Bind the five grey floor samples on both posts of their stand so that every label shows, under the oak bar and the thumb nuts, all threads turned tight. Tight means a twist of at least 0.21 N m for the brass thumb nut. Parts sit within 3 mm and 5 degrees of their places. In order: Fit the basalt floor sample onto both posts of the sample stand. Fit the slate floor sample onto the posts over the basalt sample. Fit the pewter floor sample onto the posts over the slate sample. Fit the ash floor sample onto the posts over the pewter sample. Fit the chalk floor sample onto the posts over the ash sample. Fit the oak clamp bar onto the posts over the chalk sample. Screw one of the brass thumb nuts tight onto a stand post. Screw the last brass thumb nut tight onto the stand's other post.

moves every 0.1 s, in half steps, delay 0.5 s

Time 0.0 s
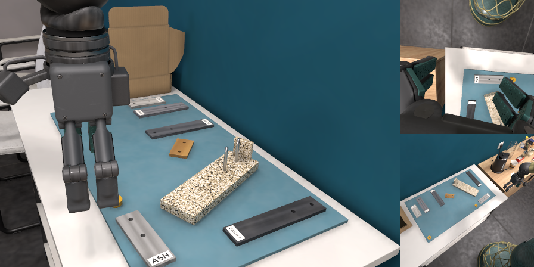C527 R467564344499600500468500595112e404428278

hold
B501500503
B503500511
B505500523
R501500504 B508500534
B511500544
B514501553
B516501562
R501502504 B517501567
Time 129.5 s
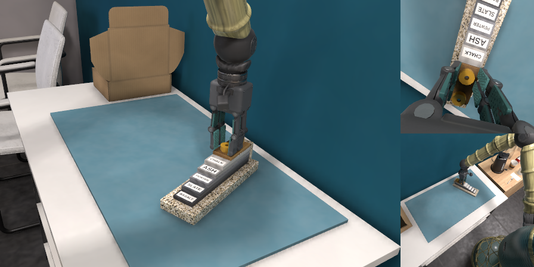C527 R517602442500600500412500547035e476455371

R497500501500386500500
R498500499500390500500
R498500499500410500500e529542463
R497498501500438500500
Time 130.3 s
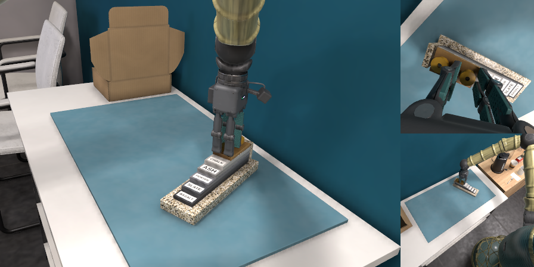C527 R517602442500600500464500407035e498474346

R499498502500612500500
R499498502500614500500e455452553
R499498502500614500500
R499498502500614500500
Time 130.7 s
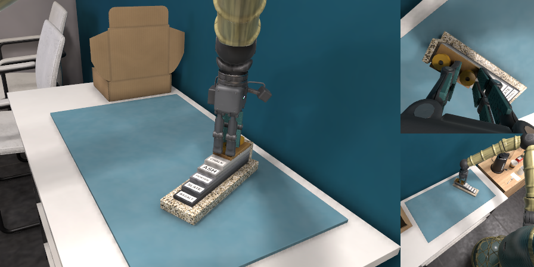C527 R517602442500600500460500408028e499475344

R499498502501614498500e445458566
R499498502499614497500
R499498502498614499500
R499498502500614500500
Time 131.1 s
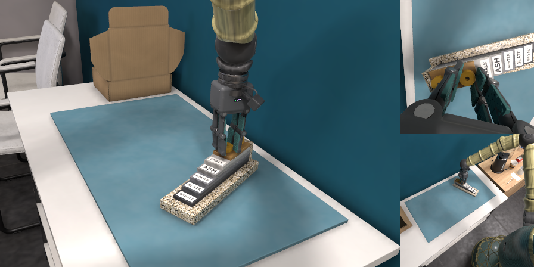C527 R517602442500600500405500469026e491466354

R499498502501612498500
R497498501499612497500e439482571
R497498501499614497500
R497498501498614499500
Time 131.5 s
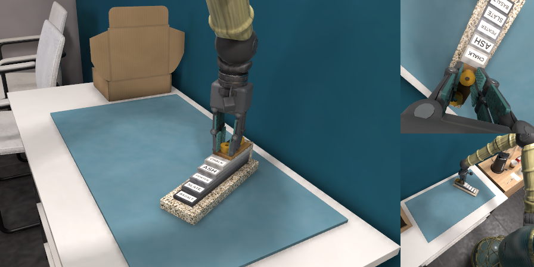C527 R517602442499600500415499552026e480457368

R497498501500614500500
R497498501499612497500
R497498501499612497500e441504571
R497498501500612500500
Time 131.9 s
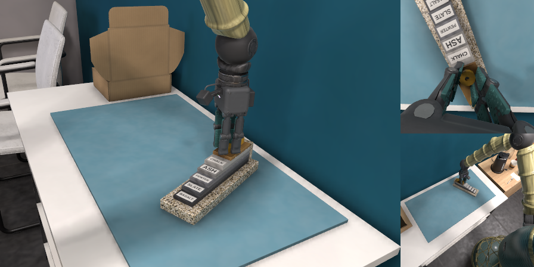C527 R517602442500600501484499599026e468452382

R497498501500614500500
R497498501501612498500
R497498501499612497500
R497498501499614497500
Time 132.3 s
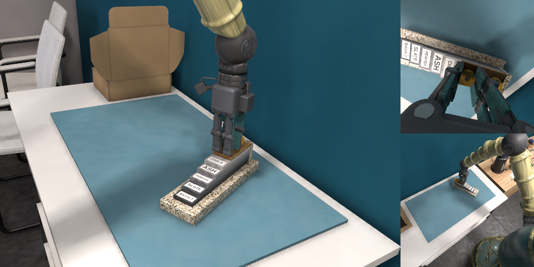C527 R517602442500600500565500576026e455451398

R497498501501614498500e443534564
R497498501501608498500
R497498501501590498500
R497498501501568498500
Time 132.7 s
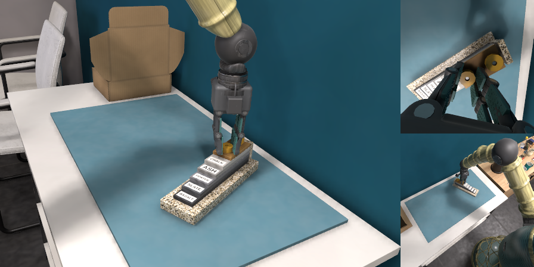C527 R517603442500600501600500500026e443454412

R497498501498538499500
hold
hold
hold
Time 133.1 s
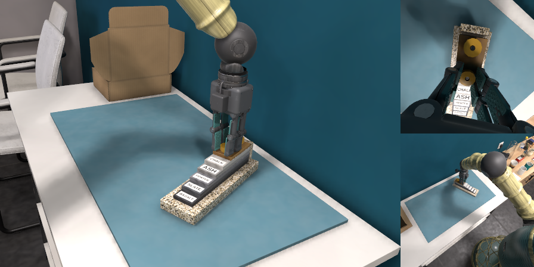C527 R517603443500600501568501426026e431461427

R498498499500500500500
hold
hold
hold
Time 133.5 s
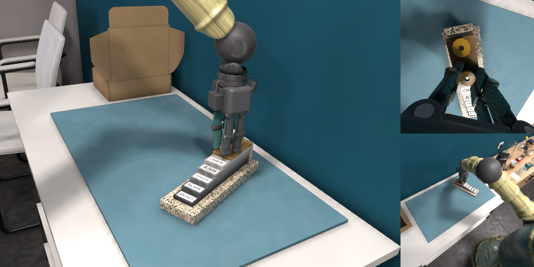C527 R517603443500600500548500412025e427465432

R498498499500500500500
hold
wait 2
R498498499500500500500
hold
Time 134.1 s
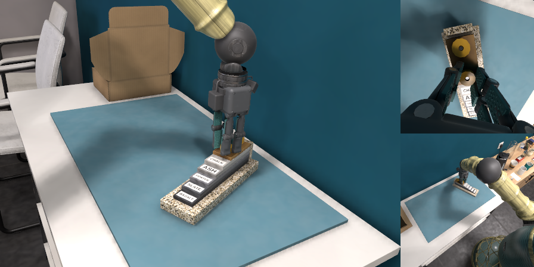C527 R517603443500600500547500412025e427466432

hold
hold
R497498501500468500510
R497498501500436500509
R498498499500412500500
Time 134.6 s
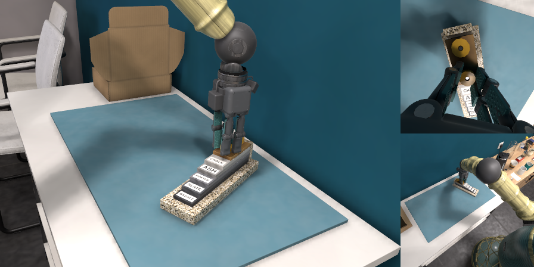C527 R517603443500600500546500411025e427466433

R501500498500396500500
R501500498499388502500
R501498498497386501500
R500498500498388499500
R498498499500388500500
